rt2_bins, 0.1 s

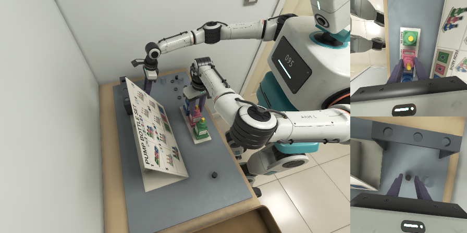R 695 -237 54, 25 7 -97, 25 -97 0, 42. L 431 -27 118, 0 0 -100, 89 46 0, 37. Base. Camera 541 467 754, -1 -59 -81, -100 3 -1

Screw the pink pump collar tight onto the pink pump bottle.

0 128 128 122 128 128 128 172 128 128 128 128 128 128 197 128 128 128
